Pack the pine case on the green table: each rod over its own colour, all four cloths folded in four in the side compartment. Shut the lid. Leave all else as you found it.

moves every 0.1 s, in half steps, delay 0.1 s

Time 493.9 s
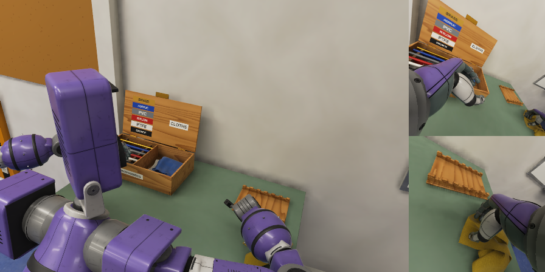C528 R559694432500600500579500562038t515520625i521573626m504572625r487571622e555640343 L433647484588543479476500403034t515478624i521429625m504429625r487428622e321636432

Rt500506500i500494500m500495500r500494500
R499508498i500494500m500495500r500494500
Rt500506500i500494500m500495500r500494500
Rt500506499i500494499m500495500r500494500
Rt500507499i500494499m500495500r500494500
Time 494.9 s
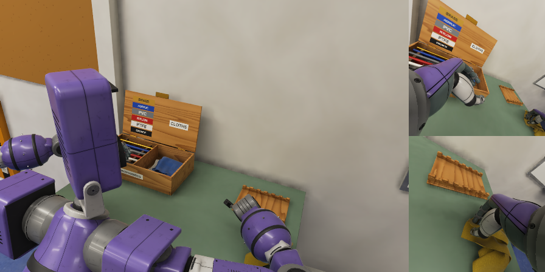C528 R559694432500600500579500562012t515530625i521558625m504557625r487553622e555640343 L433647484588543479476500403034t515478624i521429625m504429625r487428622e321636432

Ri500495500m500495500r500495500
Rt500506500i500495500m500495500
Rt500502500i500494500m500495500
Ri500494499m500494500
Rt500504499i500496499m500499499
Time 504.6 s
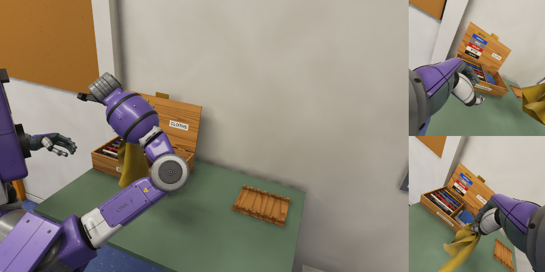C528 R440609466504599514524486596000t515539625i521552626m504550626r487548622e485606397 L376648489588543479476500403034t515478624i521429625m504429625r487428622e266636436

B488534501
B488533501
B489531500
B490528500
B491525500
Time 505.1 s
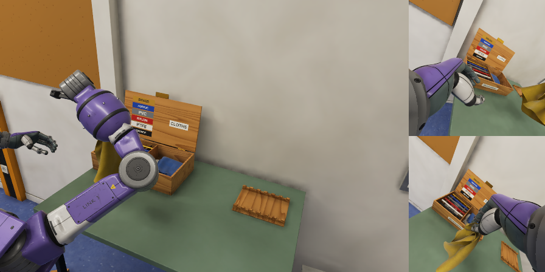C528 R421608467504599514523486596000t515539625i521552626m504550626r487548622e465606398 L357648490588543479476500403034t515478624i521429625m504429625r487428622e246636438

B493522500
B494519500
B495515500
B496511500
B497507500
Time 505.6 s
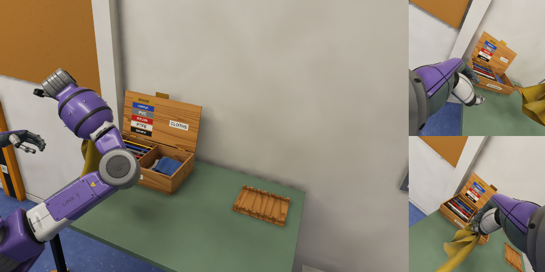C528 R410608469504599514523486596000t515539625i521552626m504550626r487548622e453606400 L345648491588543479476500403034t515478624i521429625m504429625r487428622e234636439

B498504500
hold
hold
hold
hold
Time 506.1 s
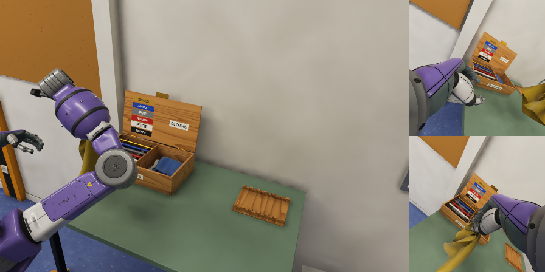C528 R408609468504599514523486596000t515539625i521552626m504550626r487548622e451606400 L344648491588543479476500403034t515478624i521429625m504429625r487428622e232636439

hold
hold
hold
hold
hold
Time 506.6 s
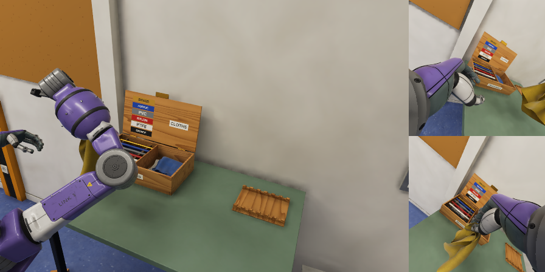C528 R408609468503599514523486596000t515539625i521552626m504550626r487548622e451606400 L344648491588543479476500403034t515478624i521429625m504429625r487428622e232636439

hold
hold
hold
hold
hold
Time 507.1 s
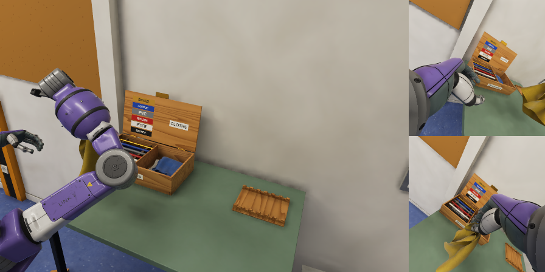C528 R408609468504599514523486596000t515539625i521552626m504550626r487548622e451606400 L344648491588543479476500403034t515478624i521429625m504429625r487428622e232636439

hold
hold
hold
R500500503500496500500 L509502498499498498500t500499500i500502500m500502500r500502500
R501500507500490500500 L519502495497496497500t500496500i500505500m500505500r500505500
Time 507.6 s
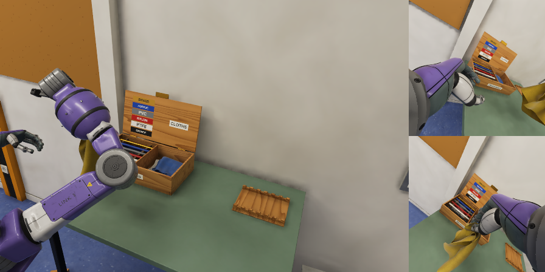C528 R408608469504599514523486596000t515539625i521552626m504550626r487548622e451606400 L344648491588543479477500403034t515478624i521429625m504429625r487428622e232636439

R504502512500484500500 L529502492498494494500
R504502515500478500500 L538502490497492493500t500496500
R503502516500476500500 L542504489495492491500t500499500i500502500
R504502517500478500500 L542504489495490491500t500494499i500505499m500502499
R503502516500478500500 L541504487497490493500t500501500i500501500m500501500
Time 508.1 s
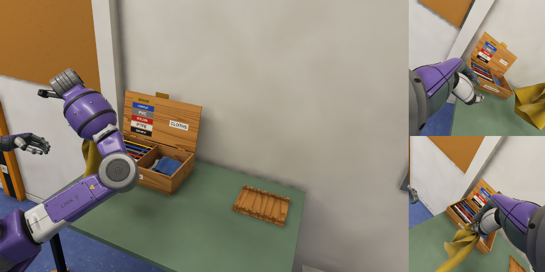C528 R409609472501599514506486599000t515539625i521552626m504550626r487548622e452609400 L354648489592536483483498402025t515474624i521434625m504434625r487433622e235637444

R503502516501476502500 L540504489497490493500t500500501i500499500m500499500
R503502516501476502500 L541504490495490491500
R504502515500478500500 L542502489495492491500m500499500
R503502516500478500500 L542502489495492491500t500499500
R503502516500476500500 L542504489497490493500
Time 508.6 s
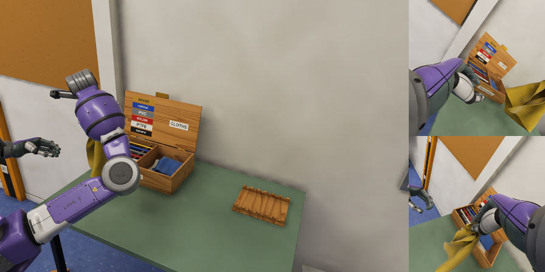C528 R409609476498599514484486598000t515539625i521552626m504550626r487548622e452612402 L365649486595529490491496401024t515473625i521434625m504433625r487433622e243641454

R504502517500478500500 L541504487497490493500e541520539
R503502516500478500500 L540504489497492490500e546518535
R503502516500476500500 L542502489497492490500e550524537
R504502517500476500500 L544504488497490493500e556538537
R504502517500478500500 L542504489497490493500e561548531
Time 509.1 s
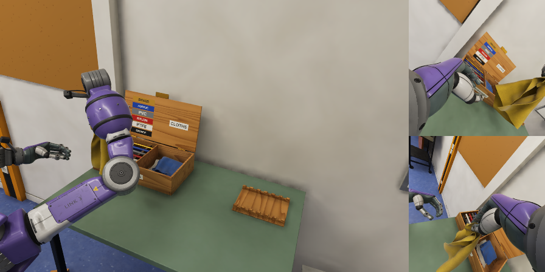C528 R410610481495599513463486592000t515539625i521552626m504550626r487548622e451615405 L377649483598520497499493400024t515473625i521434625m504433625r487433622e255647464

R503502516500478500500 L541504487495492491500e563552524
R503502516500478500500 L543504486495492491500e565560520
R503502516500478500500 L542504489497490493500e567560516
R503502516500476500500 L542504489497490493500e574560509
R503504516500478500500 L542504489497490493500e572558504
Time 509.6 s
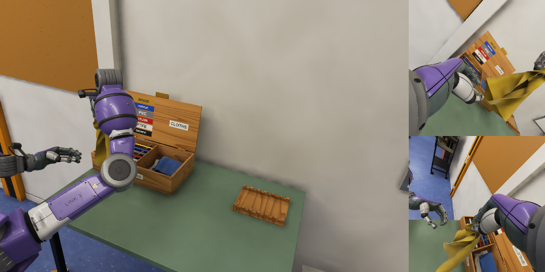C528 R411610485492599511445486582000t515539625i521552626m504550626r487548622e448616410 L388650480599513505507489401024t515473625i521434625m504433625r487433622e272661471

R503502513500482500500 L534502491497492493500e560548498
R502500509500486500500 L525502493498496494500e542536495
R501500504 L512502496
hold
hold
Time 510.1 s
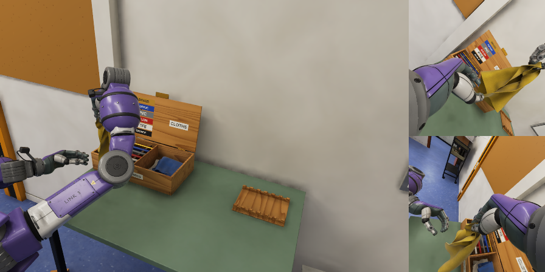C528 R411611488491599510435486575000t515539625i521552626m504550626r487548622e445616414 L395650479599509509510486402024t515473625i521434625m504433625r487433622e285672471

hold
hold
hold
L500498500500498500500
hold
